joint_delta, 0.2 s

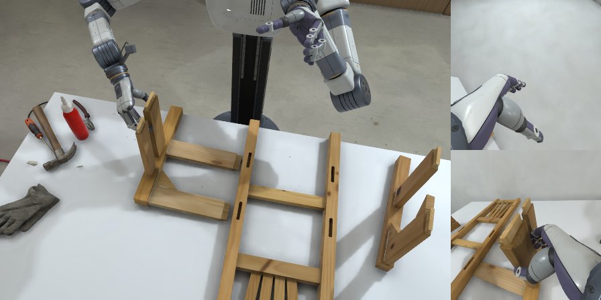R joints 13 64 -18 119 78 -44 45, 499 -216 1020, -1 71 -70, 100 1 0, 61, tips 16 15 124, 21 91 127, 4 91 125, -13 87 121, -27 88 109. L joints 55 24 -31 139 -13 -90 122, 527 140 1404, 84 -53 15, -50 -84 -21, 96, tips 15 12 123, 21 -106 124, 4 -106 125, -13 -107 122, -28 -104 102. Torso joints 753. Base. Camera 1133 150 1887, -54 -12 -83, -22 98 0

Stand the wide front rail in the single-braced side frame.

R501500499500501497501485t505548482i500478500m500473495r500500500l500500500 L500500500501500499500500 B500500500
